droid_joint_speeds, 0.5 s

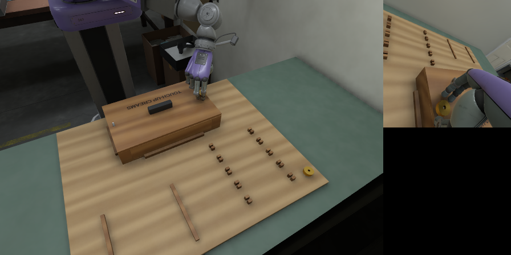R joints -34 80 89 -37 -75 86, 604 246 898, -1 0 -100, 72 -70 -1, 36, tips 15 22 122, 24 73 123, 6 73 123, -8 31 78, -18 33 70. Torso joints 700. Base. Camera 1110 -54 1384, -59 30 -75, 46 89 0

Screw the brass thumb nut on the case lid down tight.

[0.33, -0.04, -0.112, 1.03, 1.03, -2.46, 0.61, 0.000, 0.000, 0.000, 0.000, 0.000, 0.000, 0.000, 0.000, 0.000, 0.000, 0.000, 0.000, 0.000, 0.000, 0.000, 0.000, 0.000, 0.000, 0.000]
